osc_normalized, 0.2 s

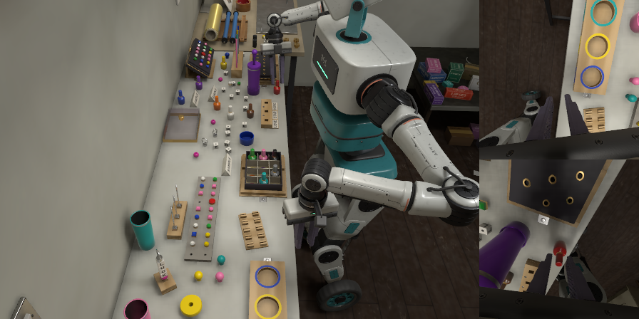R 153 -474 61, 0 42 -91, -100 0 0, 30. L 299 419 123, 0 0 -100, 100 5 0, 25. Base. Camera 578 1018 1029, -12 -72 -69, -99 17 0

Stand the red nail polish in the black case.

[-0.002, 0.013, -0.025, 0.000, 0.000, 0.000, 0.53, 0.000, 0.000, 0.000, 0.000, 0.000, 0.000, 0.61, 0.000, 0.000, 0.000]
